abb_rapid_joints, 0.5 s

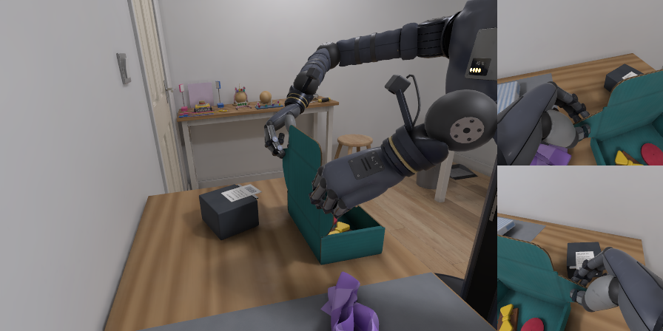R joints 82 50 -96 103 54 -35 87, 603 -116 166, 4 57 -82, 100 -8 0, 5, tips 16 37 125, 24 56 126, 6 57 125, -10 40 66, -21 39 59. L joints 56 47 -58 92 72 -48 43, 625 150 167, -4 -57 -82, -100 8 0, 6, tips 15 -35 124, 24 -57 126, 6 -55 125, -10 -40 66, -22 -39 60. Torso joints 714. Base. Camera 858 549 413, -21 -91 -37, -97 25 -7
T_ROB_R: MoveAbsJ [81.8,50.1,-96.4,102.9,53.6,-35.1,87.4], vmax, fine, tool0;
T_ROB_R: g_MoveTo 4.6;
T_ROB_R: Set_thumb [15.5,36.9,124.6];
T_ROB_R: Set_index [23.8,56.2,125.7];
T_ROB_R: Set_middle [6.2,56.7,125.3];
T_ROB_R: Set_ring [-9.8,40.1,66.2];
T_ROB_R: Set_little [-20.9,38.8,59.5];
T_ROB_L: MoveAbsJ [56.2,46.9,-57.8,92.1,72.0,-47.6,43.2], vmax, fine, tool0;
T_ROB_L: g_MoveTo 5.9;
T_ROB_L: Set_thumb [15.2,-34.9,124.3];
T_ROB_L: Set_index [23.8,-57.0,125.5];
T_ROB_L: Set_middle [6.0,-54.5,125.4];
T_ROB_L: Set_ring [-9.7,-39.9,66.3];
T_ROB_L: Set_little [-21.6,-39.0,59.9];
Set_torso [714.3];
Set_base [0.0,0.0,0.0];

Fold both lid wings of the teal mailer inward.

T_ROB_R: MoveAbsJ [81.8,50.1,-96.4,103.1,53.5,-35.2,87.5], vmax, fine, tool0;
T_ROB_R: g_MoveTo 0.0;
T_ROB_R: Set_thumb [16.4,55.4,118.3];
T_ROB_R: Set_index [21.8,45.2,122.4];
T_ROB_R: Set_middle [5.8,47.9,121.9];
T_ROB_R: Set_ring [-9.8,40.1,63.7];
T_ROB_R: Set_little [-20.9,39.3,57.0];
T_ROB_L: MoveAbsJ [56.0,47.0,-57.7,92.2,71.9,-47.4,43.5], vmax, fine, tool0;
T_ROB_L: g_MoveTo 0.6;
T_ROB_L: Set_thumb [16.6,-51.5,118.7];
T_ROB_L: Set_index [22.5,-47.4,122.6];
T_ROB_L: Set_middle [5.6,-45.2,121.3];
T_ROB_L: Set_ring [-9.7,-40.4,63.7];
T_ROB_L: Set_little [-20.6,-39.0,57.4];
